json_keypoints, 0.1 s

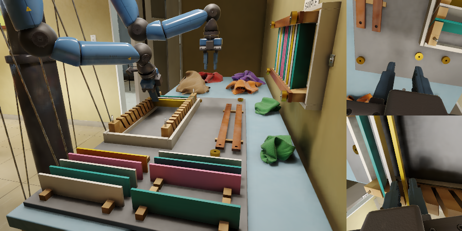R 315 178 85, 0 53 -84, 0 -84 -53, 18. L 527 339 193, 0 0 -100, -100 0 0, 32. Base. Camera 667 -728 328, -28 90 -32, 96 28 -3
{"right": {"points": [315.0, 113.6, 186.4, 315.1, 193.7, 95.1, 315.0, 161.8, 74.9]}, "left": {"points": [527.4, 339.0, 313.2, 501.4, 339.0, 193.3, 553.0, 339.0, 193.2]}, "base": [0.0, 0.0, 0.000]}

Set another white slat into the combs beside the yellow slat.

{"right": {"points": [318.7, 84.2, 222.3, 318.8, 164.3, 130.9, 318.7, 132.4, 110.8]}, "left": {"points": [527.0, 338.3, 313.3, 501.0, 338.4, 193.3, 552.7, 338.4, 193.3]}, "base": [0.2, 0.0, 0.000]}
